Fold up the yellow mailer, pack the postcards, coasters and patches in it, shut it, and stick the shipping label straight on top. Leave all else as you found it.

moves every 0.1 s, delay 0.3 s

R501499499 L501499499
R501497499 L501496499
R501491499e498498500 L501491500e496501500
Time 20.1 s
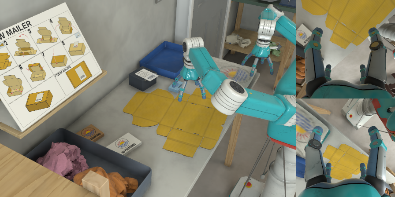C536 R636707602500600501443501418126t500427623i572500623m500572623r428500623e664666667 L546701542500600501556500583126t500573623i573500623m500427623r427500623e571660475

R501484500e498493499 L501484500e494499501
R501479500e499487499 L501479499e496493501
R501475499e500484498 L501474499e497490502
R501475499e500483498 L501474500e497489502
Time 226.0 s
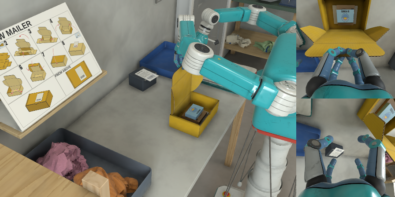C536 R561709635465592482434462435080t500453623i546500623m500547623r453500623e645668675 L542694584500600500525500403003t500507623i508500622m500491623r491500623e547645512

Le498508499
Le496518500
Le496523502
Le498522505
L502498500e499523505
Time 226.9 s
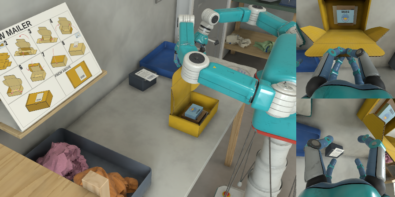C536 R561709635465592482434462436080t500453623i546500623m500547623r453500623e645668675 L542694584500600500525500403003t500507623i508500622m500491622r491500623e546656514

L512501491507500512500e490493479
L513501491508500512500e492488481
L513502491509500513500e493492483
L513504491509500514500e494498485
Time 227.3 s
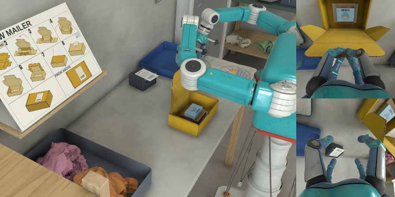C536 R561709635465592482434462436080t500453623i546500623m500547623r453500623e645668675 L544694583493600504524506403003t500507623i508500622m500491623r491500623e544661512

L513508491510500516500
L513511491511500518500
L511514492512500518500
L508517494512500518500
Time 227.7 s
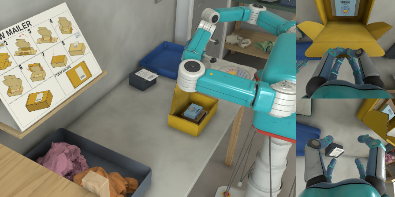C536 R561708635465592482434462436080t500453623i546500623m500547623r453500623e645667675 L549695580472595517521523405003t500507623i508500622m500491623r491500623e542658504

L507520495511500518500
L505521496511500518500
L503520498511500518500
L503519498511500518500
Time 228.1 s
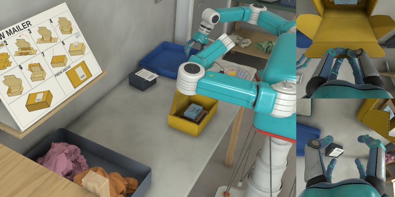C536 R561708635465592482434462435080t500453623i546500623m500547623r453500623e645667675 L554698577447578533511545411002t500507622i507500622m500491623r491500623e540659501

L503519498511500518500
L502518499511500518500
L500518500511500518500e509514518
L499517501511500518500e509521515
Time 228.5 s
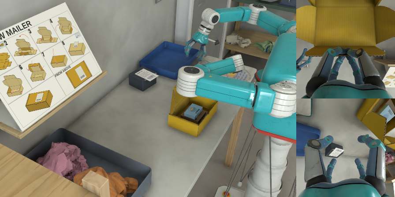C536 R561709635465592482434462435080t500453623i546500623m500547623r453500623e645668675 L555704576427553544495561421003t500508623i508500622m500491623r491500623e541665505

L500515502509500515500e505554494
L500513501507500512500e505566481
L498512500506499512500e506548485
L498509500504499509500e505525493
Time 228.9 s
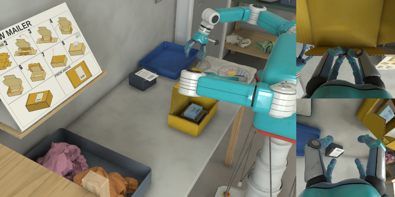C536 R561709635465592482434462435080t500453623i546500623m500547623r453500623e645668675 L556709576416520551476570432004t500508623i509500623m500491623r491500623e545672512

hold
L498504499
hold
hold
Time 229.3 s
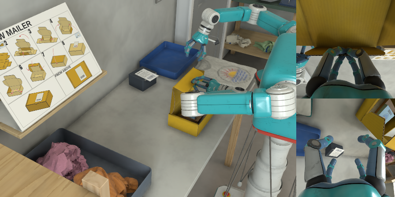C536 R561709635465592482434462436080t500453623i546500623m500547623r453500623e645668675 L556712576414500552463571440004t500508623i509500623m500491623r491500623e547692506

L498495500491499488500t500492496i489500494m500511494r511500494e498507489
L498486500484499477500t500497498i496500498m500504498r504500498
L498482500482500473500t500501500i501500500m500499500r499500500
L497481500481499473500t500502500i502500500m500498500r498500500e493483498
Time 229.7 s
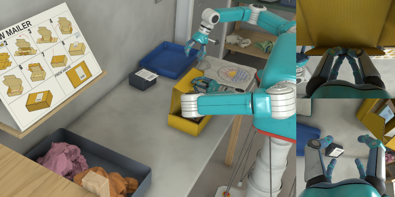C536 R561709635465592482434462436080t500453623i546500623m500547623r453500623e645667675 L556713576415499552463571440004t500508623i509500623m500491623r491500623e547692506

L495479502481499474500t500503500i503500500m500496500r496500500e494479503
L495477503483500475500t500504500i504500500m500496500r495500500e493470503
L502476498487500480500t500513499i512500500m500487500r487500500e492461503
L510474493492500488500t500519499i519500500m500480500r481500500e493459502
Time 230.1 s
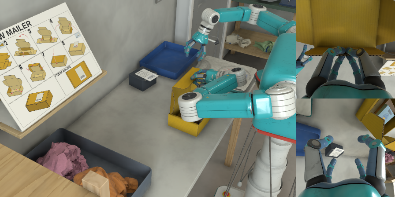C536 R561709635465592482434462435080t500453623i546500623m500547623r453500623e645668675 L555706576422542547489564424007t500510624i510500623m500489623r489500623e544690502

L515474488496501494500t500524499i525500500m500475500r475500500e495460499
L512475483497502495500t500525500i527500500m500474500r474500500e494461490
Re500504500 L493484474495508489500m500482500r482500500e488466459
Re500506500 L473493466493514482500e485479428
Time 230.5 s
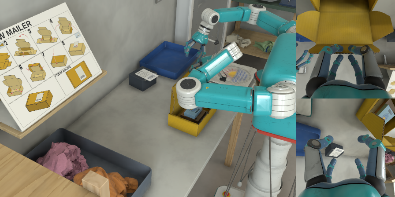C536 R561709635465592482434462436080t500453623i546500623m500547623r453500623e645668675 L556697576439571537506550414029t500522623i520500623m500479623r479500623e542674504

L463496462492516478500
L463496463492517478500
L463500469494516482500e502516451
L461504475495515486500e503518467
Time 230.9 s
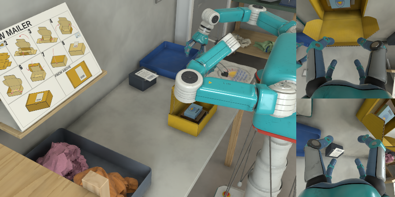C536 R561709635465592482434462436080t500453623i546500623m500547623r453500623e645669675 L554690565456582537503543410077t500546623i545500623m500455623r455500623e537660486

L457512484497512492500e503514480
L454517492500510497500e502513489
L455519496501509500500
L454520496501509500500
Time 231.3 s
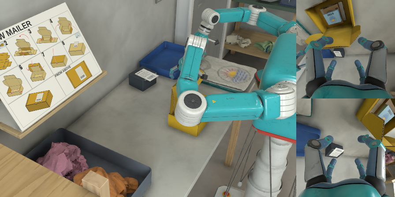C536 R561709635465592482434462435080t500453623i546500623m500547623r453500623e644669675 L538691550490593536492536407079t500547623i547500623m500454623r454500623e538666463

L454519497502509501500
L458519497502508501500
L475511498501505501500
L492502499
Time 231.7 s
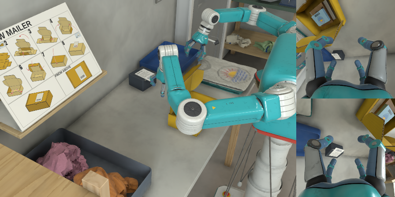C536 R561709635465592482434462435080t500453623i546500623m500547623r453500623e644669675 L517699547498593538480537409080t500547623i547500623m500454623r454500623e539671461

hold
hold
R497508483 L512513507500500500500
R494517468 L522526514
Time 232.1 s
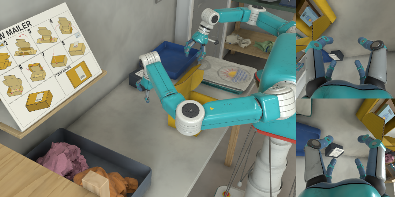C536 R561709635465592482434462436080t500453623i546500623m500547623r453500623e644669675 L505705546501592539473538412080t500547623i547500623m500454623r454500623e538674464

R496520467 L525527513
R500517472 L525520509
R506509474 L527510505
R510502475e493500496 L528502501
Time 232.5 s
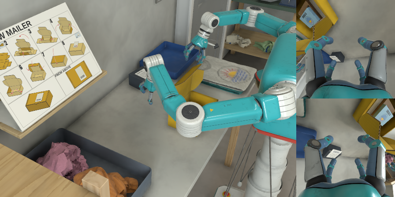C536 R560713628465592482434462435080t500453623i546500623m500547623r453500623e641671673 L509711549501592539473538412080t500547623i547500623m500454623r454500623e539677464

R510501476e493499496 L527501500
R509504476i501500500 L525504501
R509508479 L523508500
R510511482i503500500 L521510498
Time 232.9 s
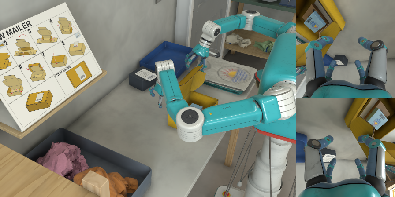C536 R561718618465592482434462435080t500453623i546500623m500547623r453500623e637674671 L519716552501592539472538412080t500547623i546500623m500454623r454500623e539681463

R511512485i504500500 L519512496
R511513487i505500500 L517513495
R511514489i505500500 L514514494i503500500
R511515491i504500500 L512515493
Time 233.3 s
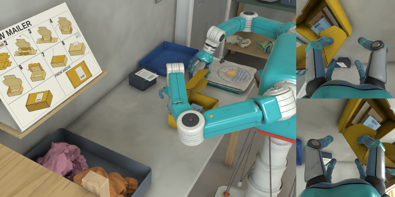C536 R566722608465592482434462435080t500453623i544500623m500547623r453500623e635676669 L530720552501592539472538412080t500547623i545500623m500454623r454500623e540684461

R511518493i503500500 L511517493
R510519494 L510519494i503500500
R509519495 L509519494i503500501
R509518496 L508518494
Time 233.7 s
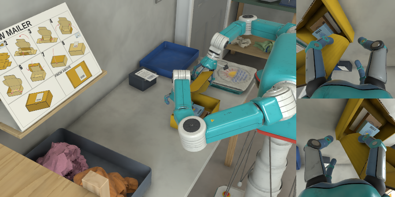C536 R570728603465592482434462435080t500453623i547500623m500547623r453500623e635680669 L536727550501592539472538412080t500547623i546500623m500453623r454500623e542687458

R506511497 L505511496m500502501
Ri499500500m500497500 Lm500503501
Rm500496500 Li501500500m500504501
Lm500505500
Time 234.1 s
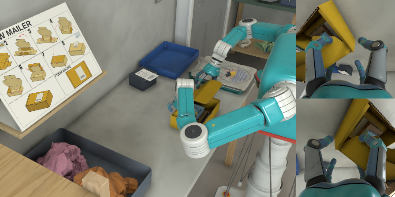C536 R574737602465592482434462435082t500453623i549500623m500549623r453500623e637686668 L540735548501592539473538412082t500547623i548500623m500451623r454500623e544692455

Ri498500500m500495500 L501496499
L498478494i500500499m500506500
Ri498500500 L496458490e495474492
Rm500494500 L498449491i499500500m500501500e494469494
